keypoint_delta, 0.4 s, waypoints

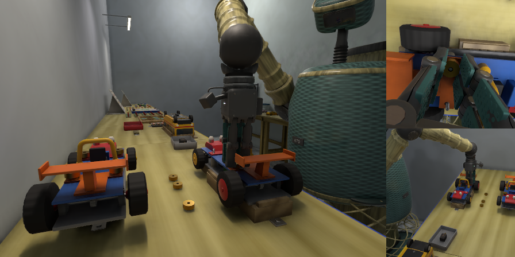R 93 144 445, -1 100 0, -9 0 100, 20. Camera 246, 0 18 98, 100 0 0

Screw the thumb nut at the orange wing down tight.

R500500500497500520503500480
